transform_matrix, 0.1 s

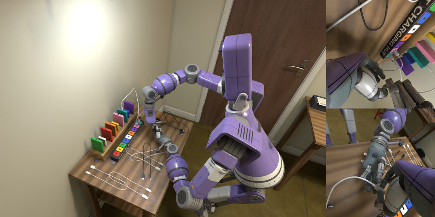R 527 -21 121, 18 -27 -95, -52 79 -32, 0, tips 18 35 106, 19 57 108, 6 45 63, -10 43 56. L 503 -23 120, 64 -55 53, -38 37 85, 22, tips 15 -28 124, 24 -65 125, 6 -66 125, -10 -41 66. Base. Camera 182 803 1049, 24 -71 -66, -92 -38 8
right matrix: -0.832 -0.524 0.180 0.527 -0.554 0.788 -0.269 -0.021 -0.001 -0.323 -0.946 0.121; gripper: 0.000; thumb: 0.018 0.035 0.106; index: 0.019 0.057 0.108; middle: 0.006 0.045 0.063; ring: -0.010 0.043 0.056
left matrix: 0.662 -0.382 0.644 0.503 0.749 0.369 -0.551 -0.023 -0.027 0.848 0.530 0.120; gripper: 0.022; thumb: 0.015 -0.028 0.124; index: 0.024 -0.065 0.125; middle: 0.006 -0.066 0.125; ring: -0.010 -0.041 0.066
base: 0.000 0.000 0.000

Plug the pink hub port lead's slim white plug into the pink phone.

right matrix: -0.832 -0.525 0.180 0.527 -0.554 0.788 -0.269 -0.021 0.000 -0.323 -0.946 0.121; thumb: 0.020 0.048 0.099; index: 0.021 0.046 0.102
left matrix: 0.662 -0.380 0.646 0.508 0.749 0.367 -0.552 -0.024 -0.028 0.849 0.528 0.122; gripper: 0.014; thumb: 0.015 -0.033 0.124; index: 0.024 -0.061 0.125; middle: 0.006 -0.062 0.125; ring: -0.010 -0.041 0.067
